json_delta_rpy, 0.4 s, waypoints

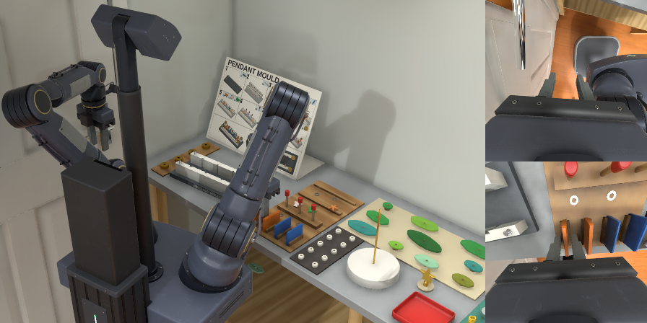R 364 -106 43, 0 0 -100, -21 -98 0, 20. L 184 341 214, 0 0 -100, -9 -100 0, 41. Camera -1077 -991 1236, 71 47 -52, 55 -84 0

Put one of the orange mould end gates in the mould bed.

{"right": {"position": {"x": 0.7, "y": 0.3, "z": -0.6}, "grip": 0.03}, "left": {"position": {"x": -0.2, "y": 0.0, "z": 0.0}}}
